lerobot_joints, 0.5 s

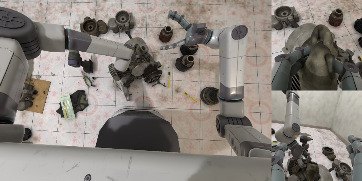R joints 34 27 -5 109 106 -69 8, 654 -120 618, 19 98 -7, 96 -17 23, 126, tips 0 -75 146, 12 74 147, -12 74 147. L joints 106 21 -123 91 -165 45 11, 675 53 355, 63 -21 -75, -31 -95 1, 10, tips 0 12 143, 12 -15 146, -12 -15 144. Torso joints 7. Camera 332 3 1055, 9 3 -100, 4 -100 -3
{"right_j1.pos": 34.4, "right_j2.pos": 26.5, "right_j3.pos": -4.7, "right_j4.pos": 108.9, "right_j5.pos": 106.3, "right_j6.pos": -68.8, "right_j7.pos": 7.6, "right_grip.pos": 100, "right_thumb_x.pos": 0.0, "right_thumb_y.pos": -74.9, "right_thumb_z.pos": 145.6, "right_index_x.pos": 11.5, "right_index_y.pos": 73.6, "right_index_z.pos": 146.7, "right_middle_x.pos": -11.5, "right_middle_y.pos": 73.6, "right_middle_z.pos": 146.7, "left_j1.pos": 105.6, "left_j2.pos": 21.4, "left_j3.pos": -123.3, "left_j4.pos": 91.1, "left_j5.pos": -164.6, "left_j6.pos": 45.5, "left_j7.pos": 10.7, "left_grip.pos": 8, "left_thumb_x.pos": 0.0, "left_thumb_y.pos": 11.8, "left_thumb_z.pos": 142.7, "left_index_x.pos": 11.5, "left_index_y.pos": -15.0, "left_index_z.pos": 145.6, "left_middle_x.pos": -11.5, "left_middle_y.pos": -15.0, "left_middle_z.pos": 144.2, "t1.pos": 6.7}

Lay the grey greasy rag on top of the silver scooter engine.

{"right_j1.pos": 34.4, "right_j2.pos": 26.5, "right_j3.pos": -4.7, "right_j4.pos": 108.9, "right_j5.pos": 106.3, "right_j6.pos": -68.8, "right_j7.pos": 7.6, "right_grip.pos": 100, "right_thumb_x.pos": 0.0, "right_thumb_y.pos": -74.9, "right_thumb_z.pos": 145.6, "right_index_x.pos": 11.5, "right_index_y.pos": 73.6, "right_index_z.pos": 146.8, "right_middle_x.pos": -11.5, "right_middle_y.pos": 73.6, "right_middle_z.pos": 146.8, "left_j1.pos": 105.9, "left_j2.pos": 21.5, "left_j3.pos": -123.3, "left_j4.pos": 91.5, "left_j5.pos": -164.4, "left_j6.pos": 45.6, "left_j7.pos": 10.4, "left_grip.pos": 0, "left_thumb_x.pos": 0.0, "left_thumb_y.pos": -11.1, "left_thumb_z.pos": 130.0, "left_index_x.pos": 11.5, "left_index_y.pos": 6.2, "left_index_z.pos": 136.5, "left_middle_x.pos": -11.5, "left_middle_y.pos": 0.3, "left_middle_z.pos": 137.9, "t1.pos": 6.8}
